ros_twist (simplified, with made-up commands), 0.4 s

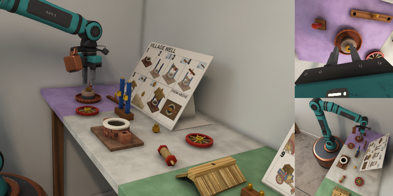R 514 33 80, 0 0 -100, 28 -96 0, 34. Camera -80 -1075 396, 62 73 -29, 77 -63 8

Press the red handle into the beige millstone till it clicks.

twist: {linear: {x: 0.095, y: 0.148, z: 0.005}, angular: {x: 0.01, y: -0.01, z: 0.42}}
gripper: {position: 0.034}
